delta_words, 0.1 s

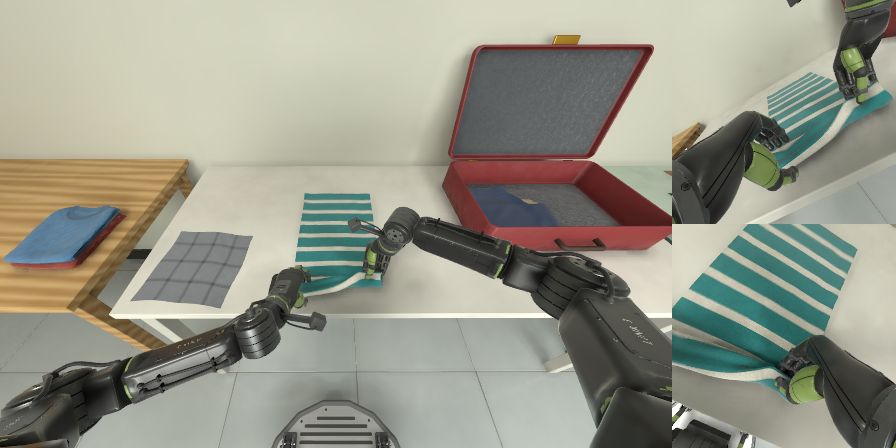R 91 595 371, -21 87 -44, 0 45 89, 2, tips 16 41 123, 21 59 126, 3 57 125, -13 52 122, -28 54 109. L -81 575 312, 20 93 32, -1 32 -95, 39, tips 15 -20 125, 21 -74 125, 4 -74 125, -12 -74 122, -28 -76 109. Base. Head 0 46. Camera 625, 0 72 69, 100 0 0

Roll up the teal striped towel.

R down 1 tipaway 0 close 2t504530485i499479491m501489495r500499499l500500500 L down 14 tipaway 4 ccw 1 close 2t500499500i500500500m500500500r500501500l500501500 E500499
